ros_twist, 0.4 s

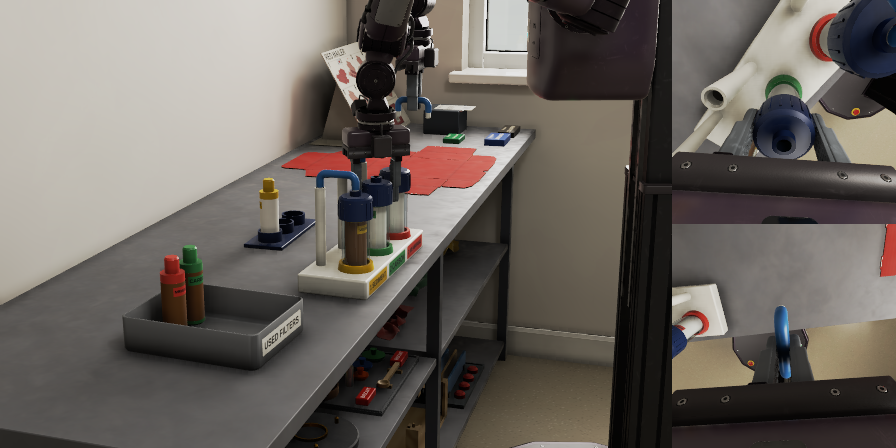R 339 -245 251, 1 0 -100, -31 -95 0, 11. L 410 73 139, 0 0 -100, -96 -29 0, 56. Base. Camera 375 1831 582, 6 -96 -27, -100 -6 -1

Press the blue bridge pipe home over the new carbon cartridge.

right_twist: {linear: {x: 0.000, y: 0.000, z: 0.000}, angular: {x: 0.00, y: 0.00, z: 0.00}}
right_gripper: {position: 0.000}
left_twist: {linear: {x: 0.001, y: 0.000, z: 0.000}, angular: {x: 0.00, y: 0.00, z: 0.00}}
left_gripper: {position: 0.071}
cmd_vel: {linear: {x: 0.000, y: 0.000}, angular: {z: 0.000}}
